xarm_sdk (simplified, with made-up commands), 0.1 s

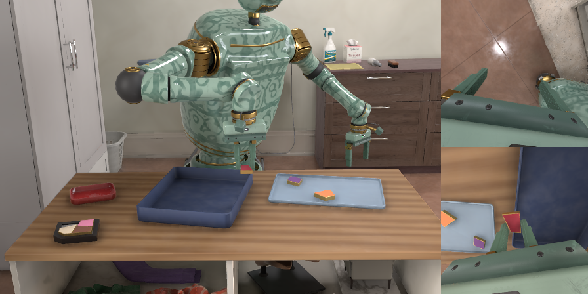R 443 -299 739, 0 1 -100, -61 -79 -1, 28. L 286 491 512, 2 0 -100, 0 -100 0, 110. Camera 1398 -1224 1216, -72 63 -30, 67 75 -3
right.set_servo_cartesian([443.3, -299.4, 739.1, -179.6, 0.0, -37.7])
right.set_gripper_position(215)
left.set_servo_cartesian([285.8, 491.0, 512.2, -179.9, -0.9, 0.2])
left.set_gripper_position(850)

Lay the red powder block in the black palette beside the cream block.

right.set_servo_cartesian([424.1, -350.5, 738.6, -180.3, 0.0, -45.2])
right.set_gripper_position(198)
left.set_servo_cartesian([285.8, 491.0, 512.2, -179.8, -0.9, 0.1])
